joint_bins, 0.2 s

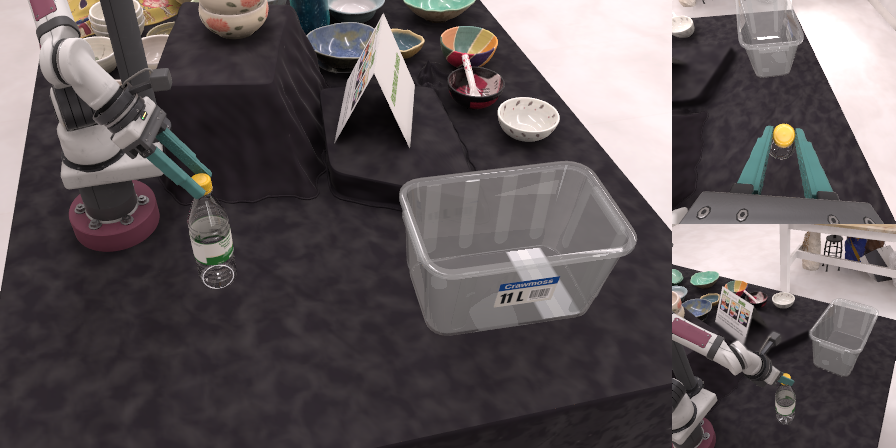R joints -12 -11 126 25 60 82, 281 189 304, 20 57 -80, 95 -32 0, 31. Camera 1092 224 966, -70 15 -69, 22 98 -1

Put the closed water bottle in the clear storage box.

115 126 101 113 146 149 86
